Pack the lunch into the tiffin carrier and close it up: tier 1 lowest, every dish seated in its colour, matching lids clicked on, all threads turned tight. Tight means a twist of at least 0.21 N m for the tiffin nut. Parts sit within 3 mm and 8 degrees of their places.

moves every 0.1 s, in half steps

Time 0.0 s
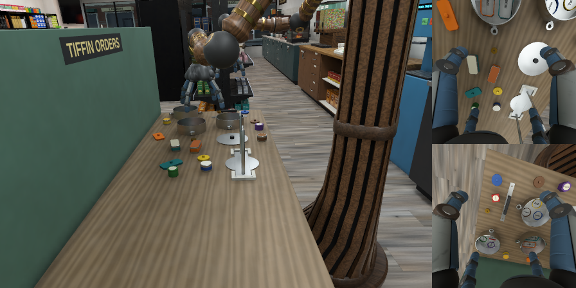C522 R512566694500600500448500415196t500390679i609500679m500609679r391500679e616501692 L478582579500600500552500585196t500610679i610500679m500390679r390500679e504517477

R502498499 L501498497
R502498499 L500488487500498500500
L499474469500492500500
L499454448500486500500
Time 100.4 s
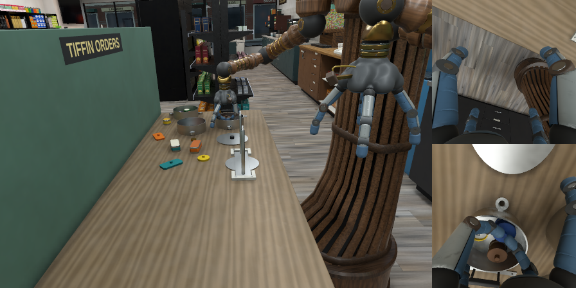C522 R507625641500600500417500555007t500488662i639500661m500514662r360500660e574547720 L586565417500600500409500541196t500610679i610500679m500390679r390500679e685523405

hold
Rt500504498i501500500m500494496
Rt500500501i501500500m500499500
Rt500499500i499500500m500501500
Rt500498500m500501500
Rt500498499i499500500m500502499
Rt500497500i501500499m500503500
Rt500496500i502500499m500504500
Rt500496500
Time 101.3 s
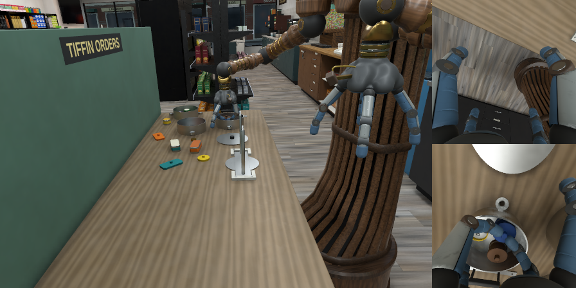C522 R507625641500600500417500555014t500484662i637500662m500517662r360500660e574547720 L585565417500600500409500541196t500610679i610500679m500390679r390500679e685523405

hold
Rt500499500m500501500
Rt500499501i507500496m500501501r494500497
Rt500502499i506500497m500496498r495500498
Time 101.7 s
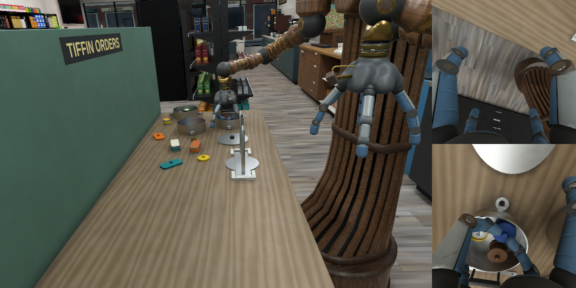C522 R507625641500600500417500555019t500481662i643500659m500519662r355500658e574547720 L586565417500600500409500541196t500610679i610500679m500390679r390500679e685523405

Rt500505497i501500500m500492495r500500501
R502490499t500507495i494500505m500489493r507500506
R502472499t500498502i501500499m500503503r500500499
R500452496i503500498m500507505r497500497
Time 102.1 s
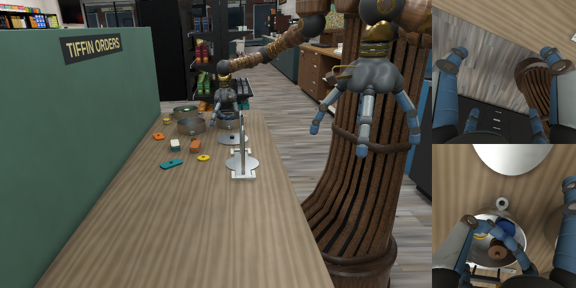C522 R507622640500600500417500555008t500485660i641500661m500513659r359500661e574546720 L585565417500600500409500541196t500610679i610500679m500390679r390500679e685523405

R497438486e473470501
R492438468500496500500i502500499m500503502
R488450452500492500500
R484470436500492500500
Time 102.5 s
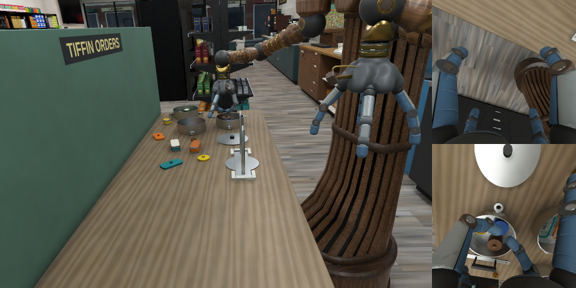C522 R505609632500600500415500552019t500481663i646500657m500519663r355500658e566541719 L586565417500600500409500541196t500610679i610500679m500390679r390500679e685523405

R480488420500490500500
R475500402500486500500e406504439
R472506388500484500500e399506425
R471506382500484500500e402510414
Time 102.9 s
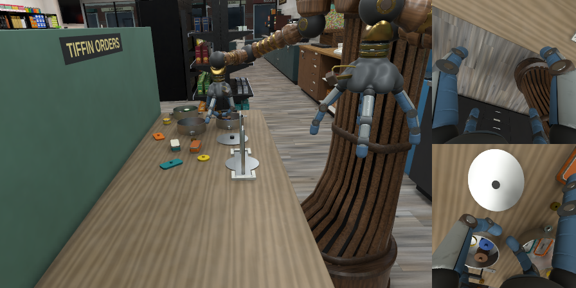C522 R499609610501600501410500543019t500481663i646500658m500519663r354500658e546542705 L585565417500600500409500541196t500610679i610500679m500390679r390500679e685523405

R470506380498484501500e410510408
R470506380498484501500e416508402
R470508380498484501500e422508397
R470506380499484503500e428502396
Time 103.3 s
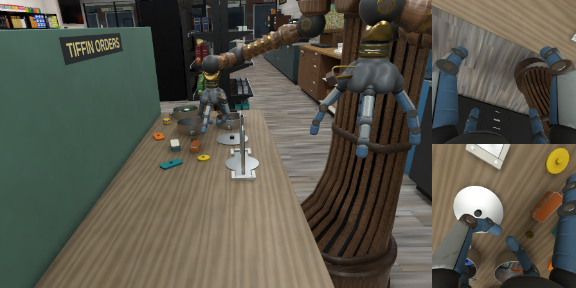C522 R491611583501600501405501532019t500481663i646500658m500519663r354500658e526543683 L586565417500600500409500541196t500610679i610500679m500390679r390500679e685523405

R470506380497484504500e436498394
R468506381496484502500e444496392
R468506381496484502500e451496388
R469506387499484503500e459494390
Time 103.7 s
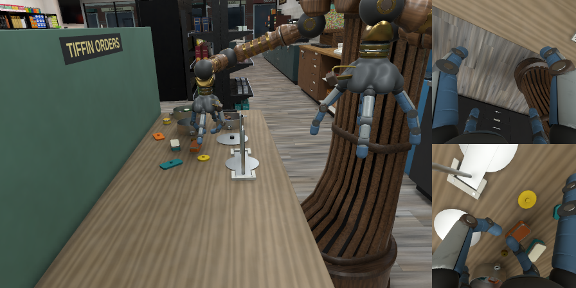C522 R484612556501600501402501520019t500481663i646500658m500519663r354500658e513542659 L586565417500600500409500541196t500610679i610500679m500390679r390500679e685523405

R472506397499486503500e469494396
R478504417496488502500e480496416
R483502439496492502500e487496439
R487500464497496504500e493496461
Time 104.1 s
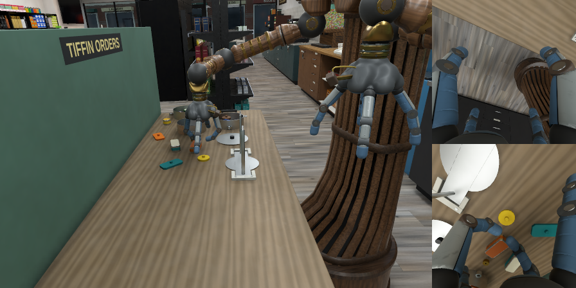C522 R480613538501600501401501512019t500481663i646500658m500519663r355500658e508540639 L586565417500600500409500541196t500610679i610500679m500390679r390500679e685523405

R493500488
R498500501498498501500
hold
R502498504
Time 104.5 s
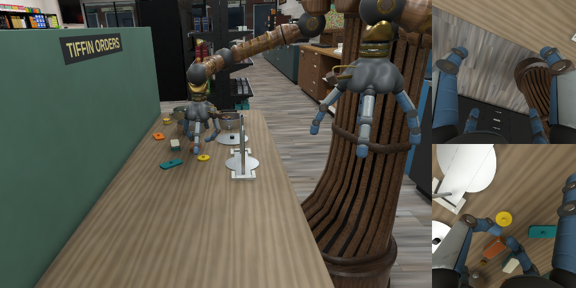C522 R479614537500600500401500511019t500481663i646500658m500519663r354500658e508540638 L586565417500600500409500541196t500610679i610500679m500390679r390500679e685523405

hold
hold
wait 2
R500498504
hold
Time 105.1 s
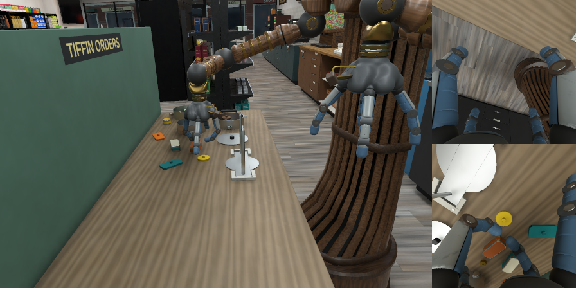C522 R479614538500600500401500511019t500481663i646500658m500519663r354500658e508540638 L586565417500600500409500541196t500610679i610500679m500390679r390500679e685523405

hold
hold
R501518502t500497500m500503500
R502538504
R502554504
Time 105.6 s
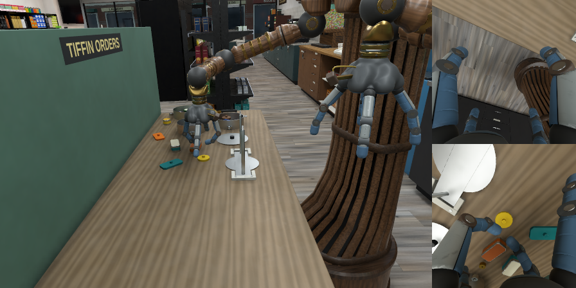C522 R479618538500600500401500511023t500479663i646500658m500521663r354500658e508543638 L586565417500600500409500541196t500610679i610500679m500390679r390500679e685523405

R502558504e507524492
R501550502
R501538502
R503526501
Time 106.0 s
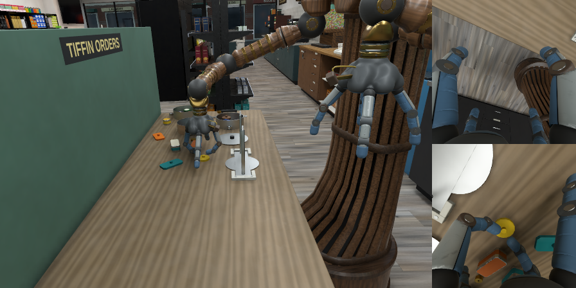C522 R479629538500600500401500511025t500478663i646500658m500522663r354500658e510547637 L586565417500600500409500541196t500610679i610500679m500390679r390500679e685523405

R502518504
hold
R502502504
hold
hold
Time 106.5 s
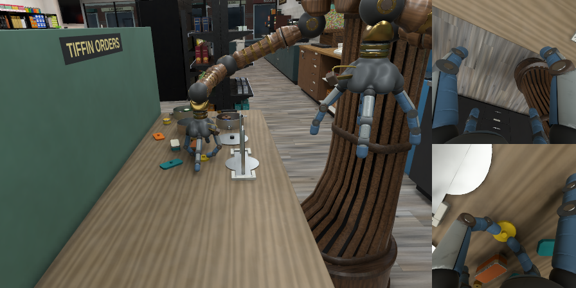C522 R479632538500600500401500511025t500478663i646500658m500522663r354500658e511549637 L586565417500600500409500541196t500610679i610500679m500390679r390500679e685523405

Rt500503500m500497500
R501498502t500505500m500494500
Rt500505500
Rt500505500m500494500
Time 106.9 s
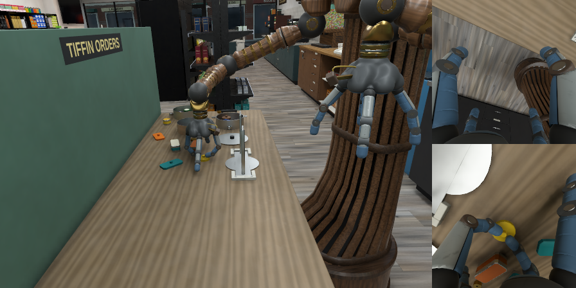C522 R479632538500600500401500511015t500483663i646500658m500517663r354500658e511549637 L586565417500600500409500541196t500610679i610500679m500390679r390500679e685523405

Rt500505500m500494500
Rt500505500m500494500
Rt500501499m500498498
Rt500503497i498500501m500494495r502500502
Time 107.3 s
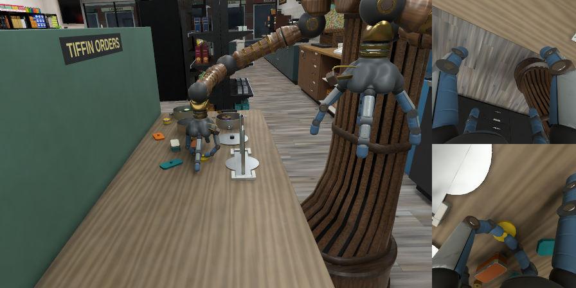C522 R479631538500600500401500511009t500485664i646500658m500514664r354500658e511549637 L586565417500600500409500541196t500610679i610500679m500390679r390500679e685523405

Rt500506494i494500505m500490491r506500505
Rt500508494i493500506m500488491r508500506
Ri492500506r508500506
Ri492500506r508500506
